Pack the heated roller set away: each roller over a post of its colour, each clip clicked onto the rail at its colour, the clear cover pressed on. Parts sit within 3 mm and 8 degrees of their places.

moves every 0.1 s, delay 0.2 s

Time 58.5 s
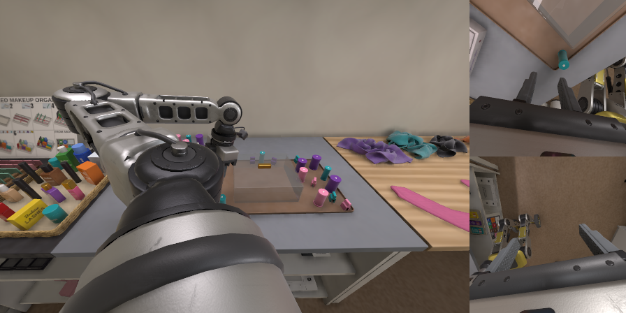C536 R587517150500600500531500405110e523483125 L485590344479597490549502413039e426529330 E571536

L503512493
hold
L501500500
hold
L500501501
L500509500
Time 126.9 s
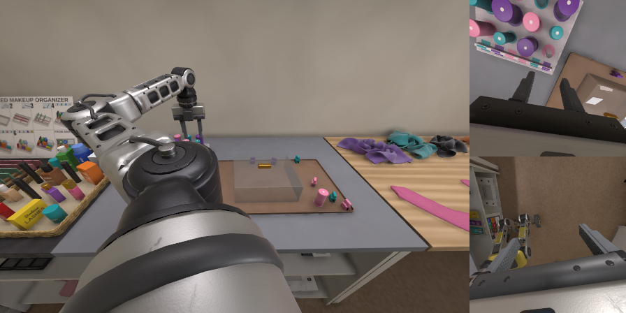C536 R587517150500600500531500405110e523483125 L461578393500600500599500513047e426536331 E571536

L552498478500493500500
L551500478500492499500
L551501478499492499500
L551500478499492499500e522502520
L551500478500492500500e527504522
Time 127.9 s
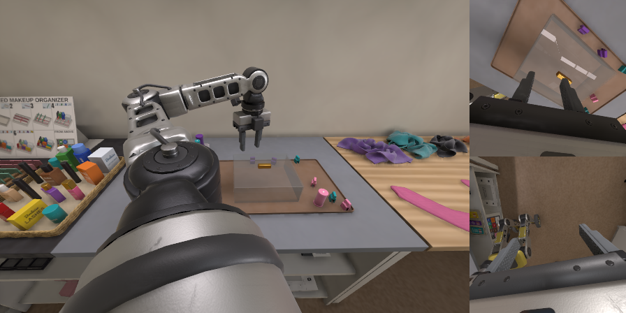C536 R587517150500600500531500405110e523483125 L514577369500600500592500540047e448535349 E571536

L550504478500492499500
L550506478500492499500
L550509479500492499500
L549513479500492500500
L547517479500493500500
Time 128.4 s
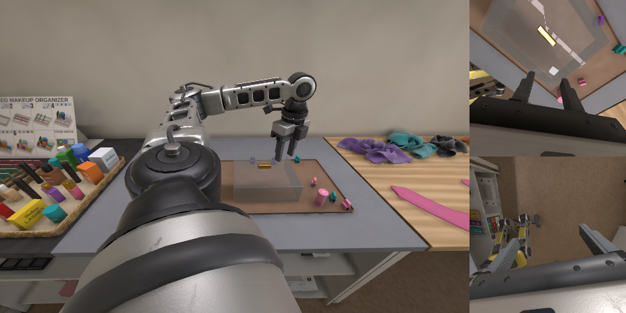C536 R587517150500600500531500405110e523483125 L544579355500600500584500555047e473535357 E571536

L546521480500493499500e544502498
L540526483500493499500e537505495
L533529486500493499500e531510494
L522528491500495499500e521509495
L512522496500496499500
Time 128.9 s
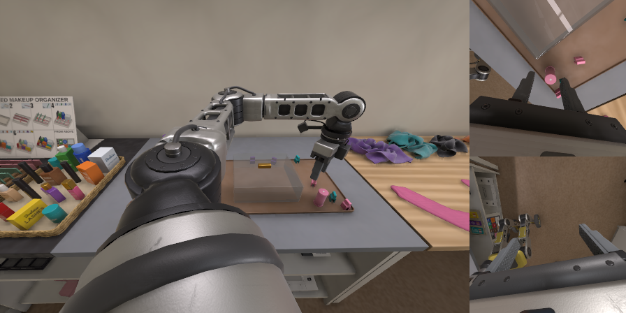C536 R587517150500600500531500405110e523483125 L569589344500600500575500566047e498538356 E571536

L504512498
hold
hold
hold
L500509501
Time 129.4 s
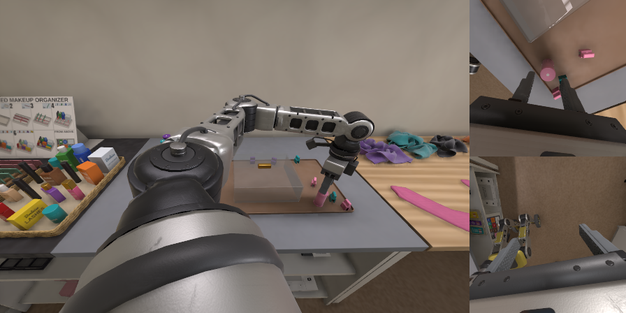C536 R587517150500600500531500405110e523483125 L575598341500600500571500571047e504541354 E571536

L501519501
L500522500
L500518500
L500513500
L500508500
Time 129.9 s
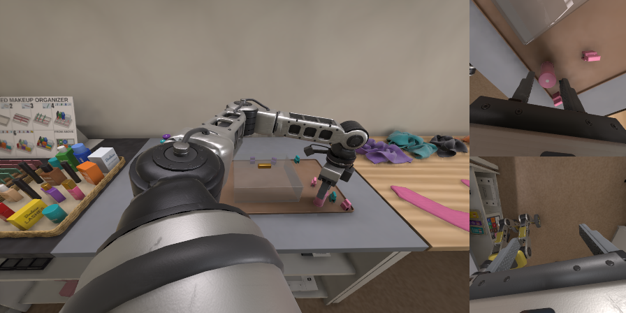C536 R587517150500600500531500405110e523483125 L575606341500600499571500570047e504543354 E571536

L500504500
hold
L500500500
L500500500500500501460
L500500500500500501460
L500500500500500500460
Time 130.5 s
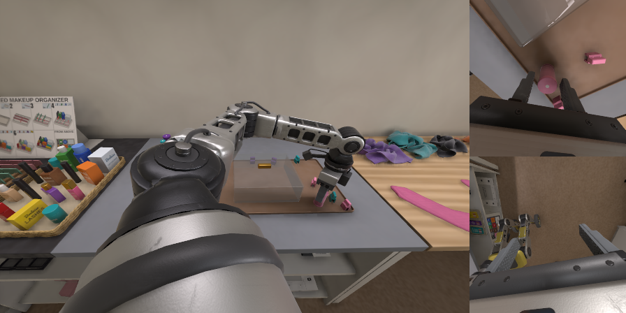C536 R587517150500600500531500405110e523483125 L576609341501600500571500570047e505545354 E571536

L500500500501500500490
L500500500501500500490
L500500500500500500490
hold
hold
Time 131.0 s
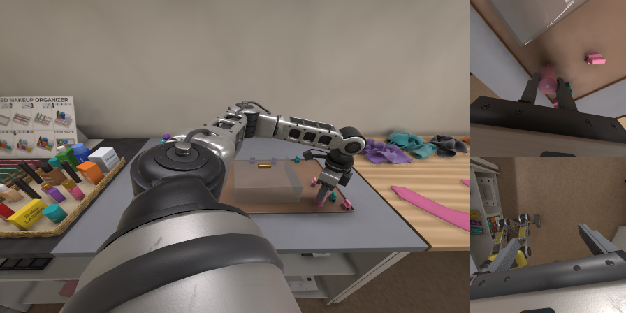C536 R587517150500600500531500405110e523483125 L576609341500600500571500571031e505545354 E571536

hold
hold
L500488500
L498476501
L494464503
L487458506
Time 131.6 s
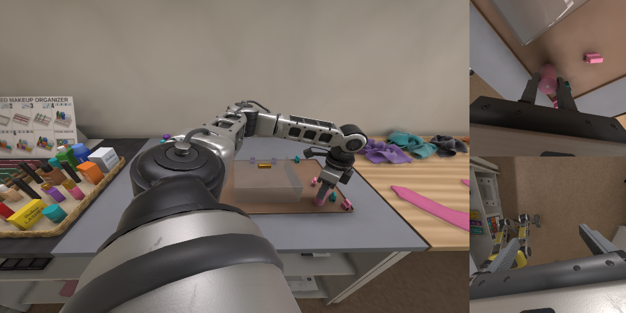C536 R587517150500600500531500405110e523483125 L575607341500600500571500571031e505544354 E571536

L477458511
L468464516
L460472519
L456479521
L453487522
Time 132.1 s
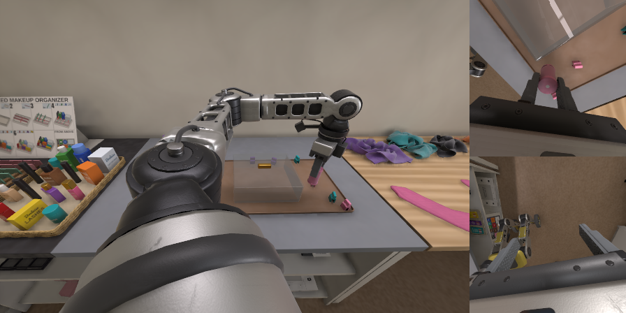C536 R587517150500600500531500405110e523483125 L564585347500600500571499570031e494538357 E571536

L453492523
L452496524
L452498524
L451499523
L451500523
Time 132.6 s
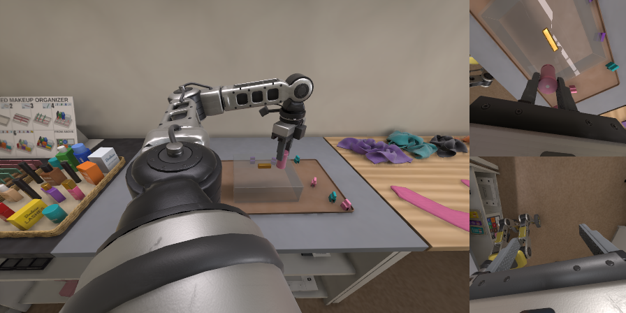C536 R587517150500600500531500405110e523483125 L541579358500600500571500571031e469535356 E571536

L452500523e461500484
L452500523e466503483
L452500524
L451500524
L452500524
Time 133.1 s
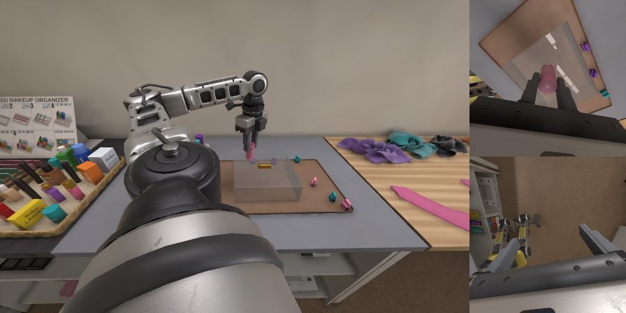C536 R587517150500600500531500405110e523483125 L512579373500600500571500570031e447535348 E571536

L452500524
L452501523
L452501523
L452501524e489503490
L452501523
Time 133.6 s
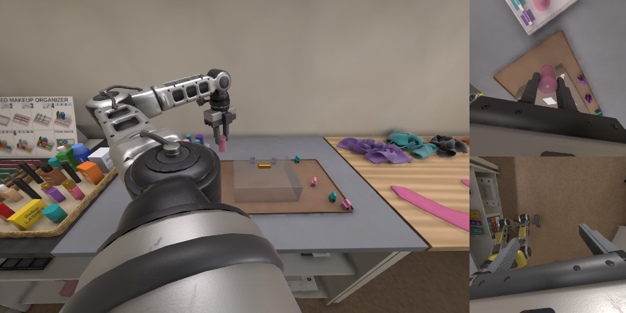C536 R587517150500600500531500405110e523483125 L486580386500600500571500570031e434534338 E571536

L454502522
L458503520
L468503516
L478503511
L489501506
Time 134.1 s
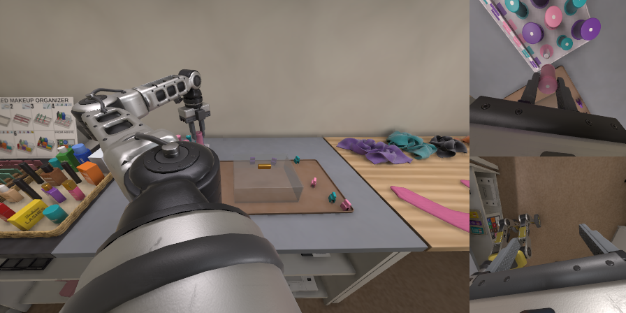C536 R587518150500600500531500405110e523483125 L463581397501600500571500571031e429535334 E571536

L496500502
L500500500
hold
L500501500
L500508500
L500516500
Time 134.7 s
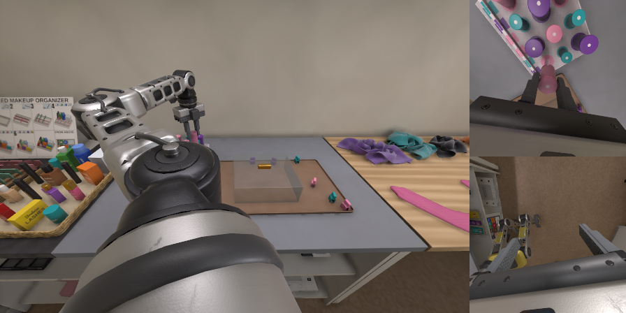C536 R587518150500600500531500405110e523483125 L457582401500600500571500570031e429534334 E571536

L501519500
L501519500
L500522499
L500525500
L500521500
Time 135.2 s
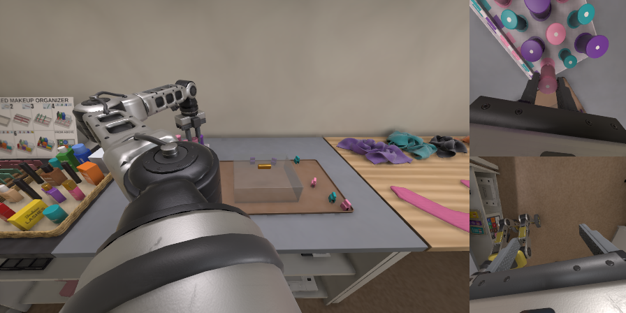C536 R587518150500600500531500405110e523483125 L457591400500600500571500571031e429536334 E571536

L500514500
L501508500
L501505500500500500510
L500502500500500500508
hold
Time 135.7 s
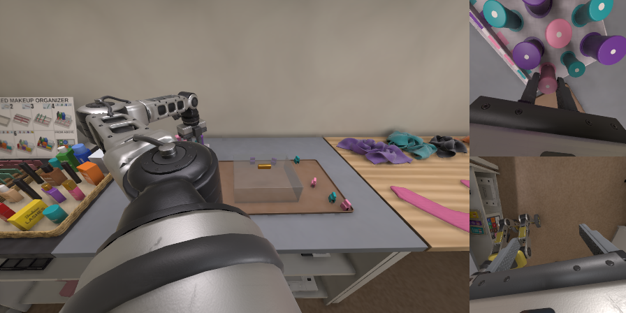C536 R587518150500600500531500405110e523483125 L457599400500600500571500571031e429538334 E571536

hold
hold
hold
L500489500
L501476500500499500500e500499501
L508465500500494500500
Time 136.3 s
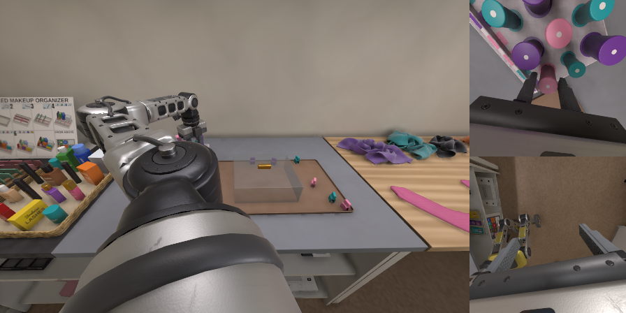C536 R587518150500600500531500405110e523483125 L457600400500600500571500571039e429538334 E571536

L517461501500489500479
L531466501500486500500
L543475501499484500500
L550484501500484500500
L552490501500484500500
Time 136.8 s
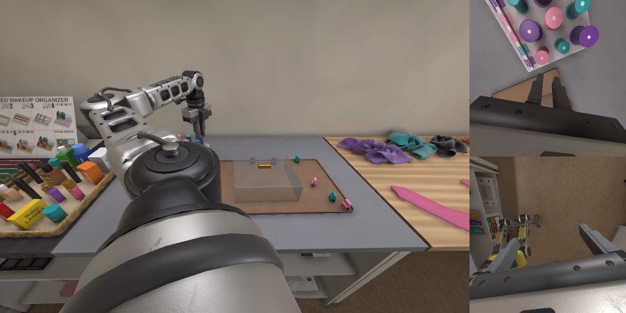C536 R587517150500600500531500405110e523483125 L467581401500600500558500582018e432534336 E571536

L553495501500484500500
L554498502500484500500
L553503502500484500500
L552508502500484500500
L549516501500484499500
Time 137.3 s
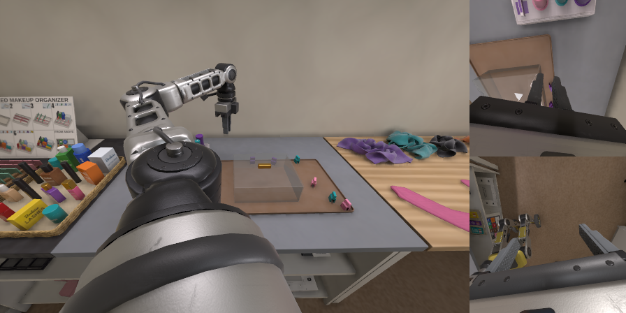C536 R587517150500600500531500405110e523483125 L496577401500600500531500595018e446533347 E571536

L545524501501484499500
L536533501501485500500
L526537501500486500500
L515532500500489499500
L507523500500493499500
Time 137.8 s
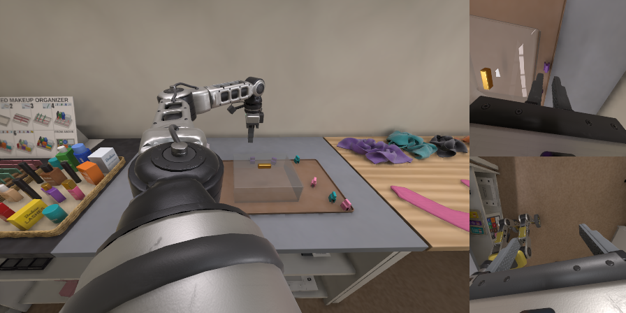C536 R587517150500600500531500405110e523483125 L519590401500600500502500600018e463535355 E571536

L502512500500497500500
hold
hold
hold
hold
L500517500500502500500
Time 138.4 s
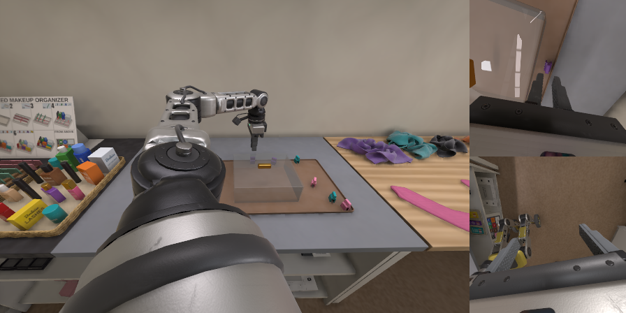C536 R587517150500600500531500405110e523483125 L522598401500600500492500600018e467537356 E571536

L500533500500504500500
L500530500500504500500
L500518500
L500512500
L500510500
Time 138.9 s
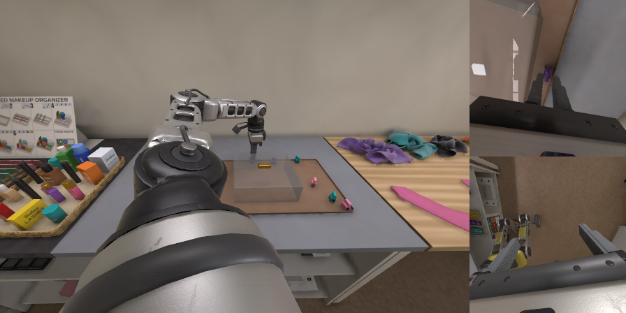C536 R587517150500600500531500405110e523483125 L522608401500600500497500600018e468538356 E571536

L500508500
L500505500
hold
hold
L500500500500500500482
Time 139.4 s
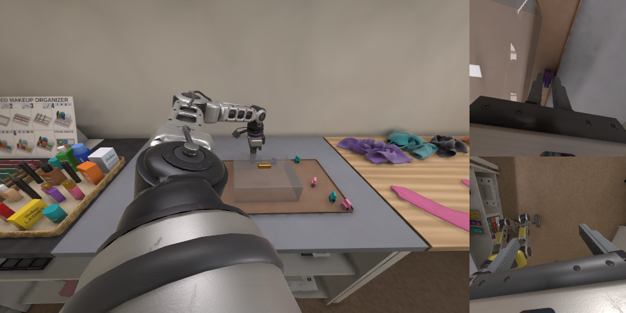C536 R587517150500600500531500405110e523483125 L522613401500600500497500600018e469539356 E571536

hold
hold
hold
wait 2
L500488500
L499475500
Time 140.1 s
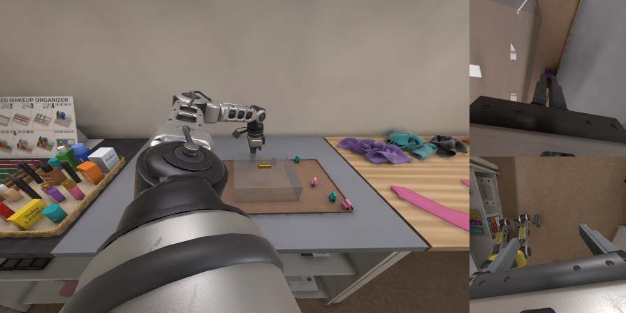C536 R587517150500600500531500405110e523483125 L522613401500600500497500600007e469539356 E571536

L492464499
L484458498500500500500
L472459496
Re501500500 L462465494e466495488
L454474493
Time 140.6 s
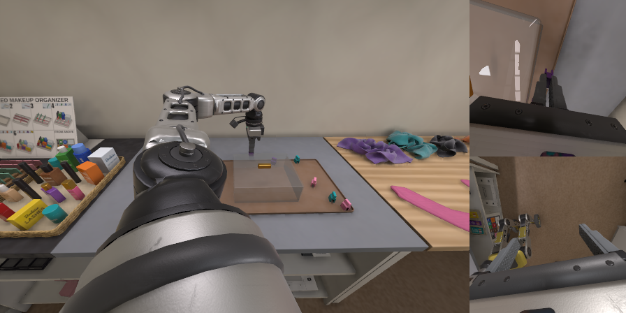C536 R587517150500600500531500405110e523483125 L519599401500600500497500600007e463536355 E571536

L450482493499501500500
L447488493
L447492493
L447496493
L446499493500501500500e470499474
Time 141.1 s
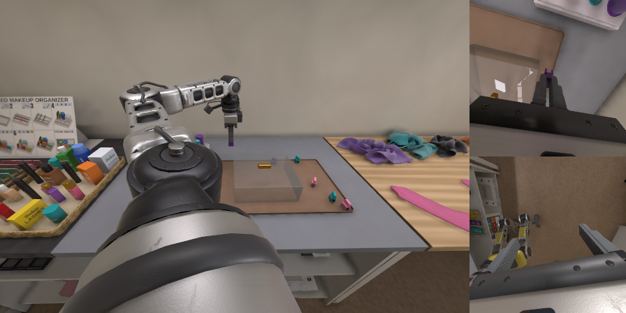C536 R587517150500600500531500405110e523483125 L494585398500600500498500600007e443533346 E571536

L445500493e473500474
L446500492e476499474
L446501492e479499475
L446501493e482502477
L446501493500501501500
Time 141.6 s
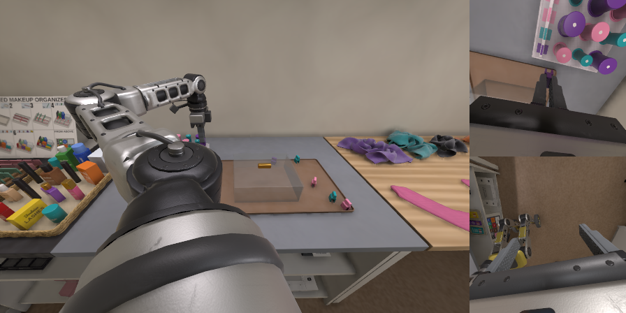C536 R587517150500600500531500405110e523483125 L464584394501600500499500600007e427531332 E571536

L446502493
L448502493
L453502493500500500500
L464503495
L475503497
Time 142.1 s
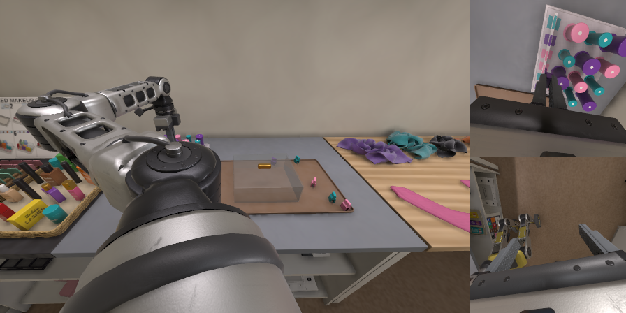C536 R587517150500600500531500405110e523483125 L438585391500600500500500600007e419532320 E571536

L487502498
hold
hold
hold
L500513501
